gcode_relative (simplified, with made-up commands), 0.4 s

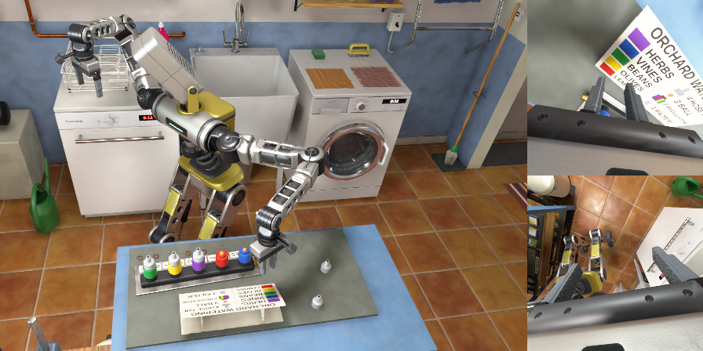R 251 -316 418, 0 0 -100, 0 -100 0, 110. L 236 577 148, 2 11 -99, 99 -13 1, 31. Base. Camera 990 1098 1316, -60 -46 -65, -66 75 8

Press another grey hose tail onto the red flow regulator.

T2 G91 G1 X-41.1 Y78.0 Z-17.5 A-2.9 B0.5 C0.1 S30.5
